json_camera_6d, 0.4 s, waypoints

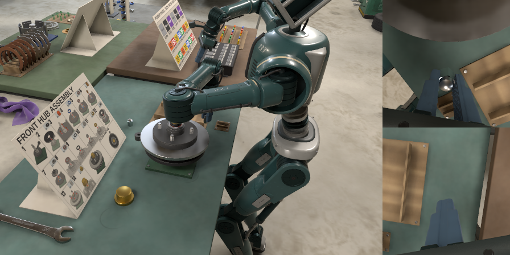R 29 -306 1573, -39 78 49, -12 -57 81, 0. L 59 -41 1342, -6 82 57, -58 -49 65, 18. Base. Camera 845, 6 -82 -57
{"right": {"position": [0.029, -0.306, 1.573], "rotation": [-0.914, -0.255, -0.314, -0.119, -0.573, 0.811], "gripper": 0.000}, "left": {"position": [0.059, -0.041, 1.342], "rotation": [-0.813, 0.296, -0.501, -0.580, -0.494, 0.648], "gripper": 0.018}, "base": [0.000, 0.000, 0.000]}

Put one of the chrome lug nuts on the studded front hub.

{"right": {"position": [0.029, -0.306, 1.573], "rotation": [-0.915, -0.256, -0.312, -0.118, -0.571, 0.812], "gripper": 0.000}, "left": {"position": [-0.018, -0.087, 1.262], "rotation": [-0.468, 0.483, -0.740, -0.882, -0.307, 0.357], "gripper": 0.000}, "base": [0.000, 0.000, 0.000]}
